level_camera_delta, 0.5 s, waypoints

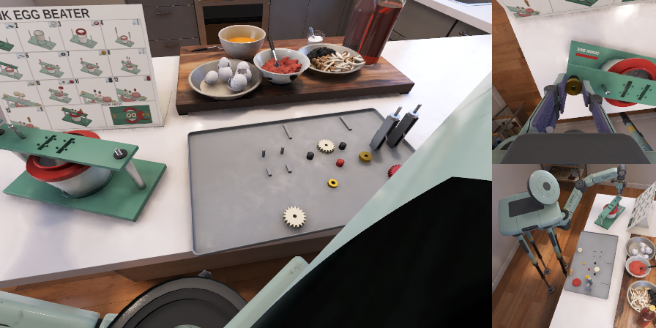R -502 255 326, -1 100 0, 100 1 -2, 27. Base. Head -40 50. Camera 423, 0 77 64, 100 0 0

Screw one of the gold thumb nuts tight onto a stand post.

R500515499500522499474 B500500500
